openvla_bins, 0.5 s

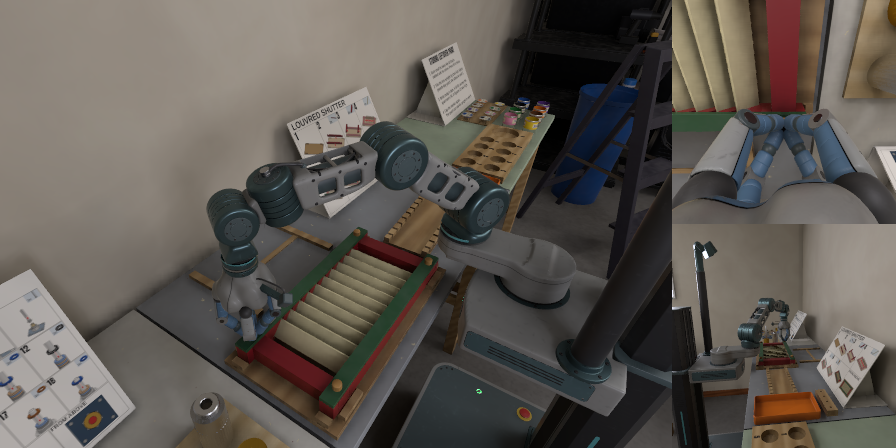R -164 200 770, -2 81 59, -98 10 -17, 6, tips 0 -13 157, 13 0 157, 0 12 157, -13 0 157. Base. Camera 696, 1 -81 -59

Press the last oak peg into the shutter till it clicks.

134 95 108 128 128 128 56 128 113 128 144 128 129 128 144 127 114 128 128 128 128 128
